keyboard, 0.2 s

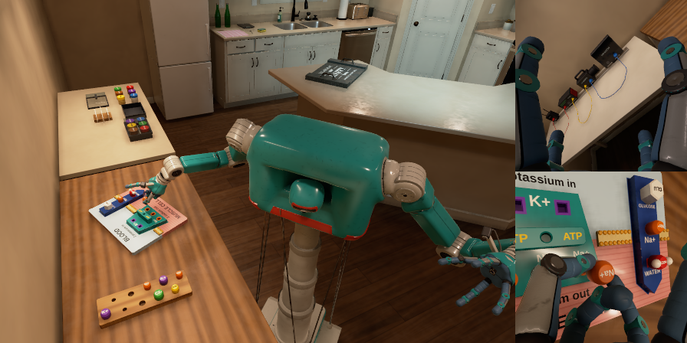R -453 951 1144, -63 78 -4, -6 0 100, 20, tips 0 -17 123, 94 0 110, 0 17 124, 17 0 79. L 502 651 502, -91 14 -38, -38 3 92, 126, tips 0 73 123, 73 0 123, 0 -73 123, -73 0 123. Base. Camera 1904, 2 57 82, 100 -3 0

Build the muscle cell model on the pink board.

R> f10 s1 i1 e1 x15
